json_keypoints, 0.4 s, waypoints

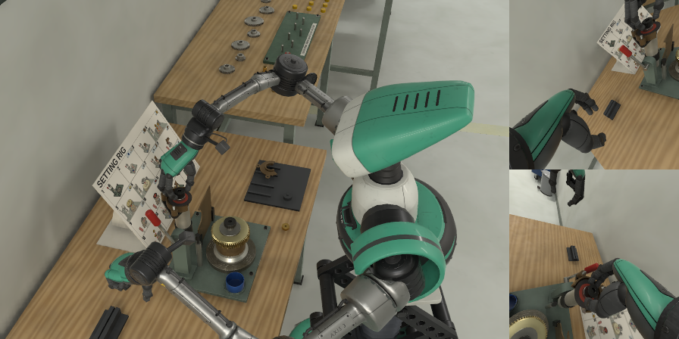R 537 -106 311, -1 -1 -100, 83 56 -1, 27, tips 15 27 124, 24 68 125, 6 69 126, -10 41 58, -22 40 53. L 600 203 312, 0 0 -100, -71 70 0, 45, tips 15 -17 124, 23 -77 125, 6 -77 125, -10 -40 66, -21 -39 60. Base. Camera 351 922 1321, 0 -74 -67, -100 0 1
{"right": {"points": [538.4, -104.9, 430.7, 517.9, -119.2, 311.0, 556.9, -93.2, 310.4], "thumb": [14.7, 26.5, 124.4], "index": [23.6, 68.3, 125.4], "middle": [5.9, 68.6, 125.6], "ring": [-9.5, 41.2, 57.6], "little": [-21.9, 40.4, 52.7]}, "left": {"points": [599.9, 202.2, 432.2, 576.9, 225.7, 312.3, 623.2, 180.0, 312.1], "thumb": [15.2, -17.0, 124.1], "index": [23.5, -77.1, 125.1], "middle": [6.4, -77.1, 125.2], "ring": [-10.0, -40.1, 65.8], "little": [-21.3, -39.2, 59.7]}, "base": [0.0, 0.0, 0.000]}

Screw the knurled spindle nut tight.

{"right": {"points": [539.4, -106.9, 431.6, 537.4, -126.0, 311.7, 540.7, -88.4, 311.6], "thumb": [14.7, 31.4, 124.4], "index": [23.6, 63.3, 125.4], "middle": [5.8, 62.6, 125.6], "ring": [-9.5, 40.1, 66.2], "little": [-20.9, 39.4, 59.3]}, "left": {"points": [600.0, 202.4, 432.2, 576.8, 226.0, 312.3, 623.5, 180.0, 312.2], "thumb": [15.3, -16.7, 124.1], "index": [23.4, -77.3, 125.0], "middle": [6.3, -77.2, 125.3], "ring": [-10.1, -40.1, 65.9], "little": [-20.8, -39.4, 59.9]}, "base": [-0.1, -0.1, 0.000]}
